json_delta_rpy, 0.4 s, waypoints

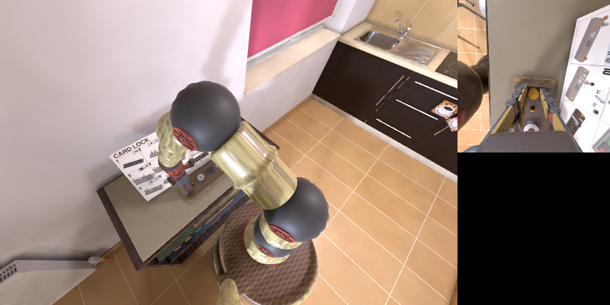R 420 196 75, -1 1 -100, 95 32 -1, 29. Base. Camera 37 160 905, 47 -27 -84, -49 -87 0

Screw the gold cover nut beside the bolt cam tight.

{"arm": {"position": {"x": -0.5, "y": 0.4, "z": 0.1}, "rotation": {"roll": -0.2, "pitch": -0.3, "yaw": 50.5}}}
